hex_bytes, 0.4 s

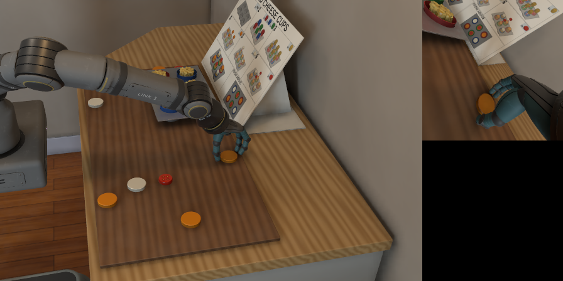R 63 761 1040, 0 100 0, 82 0 58, 49, tips 13 8 105, 18 69 105, 3 70 106. Base. Camera 788, 2 57 82, 100 -3 0

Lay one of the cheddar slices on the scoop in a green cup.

7FE801807800800800C118008337F88017C37F98007D57FE800800800
